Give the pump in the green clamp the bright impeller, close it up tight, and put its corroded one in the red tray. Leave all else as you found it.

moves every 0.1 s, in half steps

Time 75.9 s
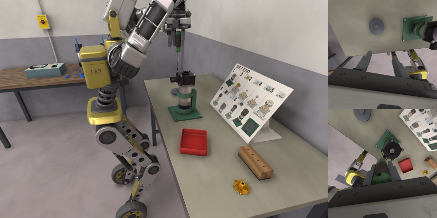C530 R518545494500600500585500447033e506488424 L508555549500600500486500401058e449514587

R502500499501612497500
R501500497501612497500e482488502
R501500497500614500500e497498499
R502500499500614500500e502500499
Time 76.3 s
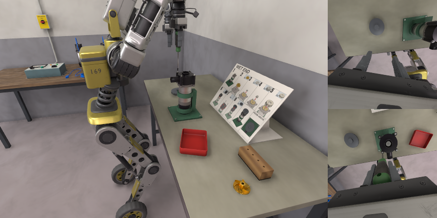C530 R518545494501600500526500403033e502485424 L508555549500600500486500401058e449514587

R502498499500614500500e502500499
R499498498500612500500e501500497
R499500498500606500500e496498500
R499500498500566500500
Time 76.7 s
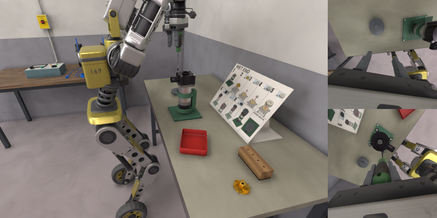C530 R518545494500600500436500423033e501485424 L509555549500600500486500401058e449514587

R499500498500524500500
R500500500
hold
R500502500
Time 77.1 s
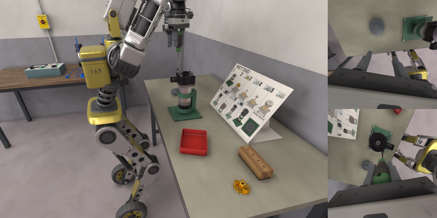C530 R518545494500600500428500430033e501484424 L509555549500600500486500401058e449514587

R500512500
R500522500500492500500
R500518500500452500500
R501510502500410500500
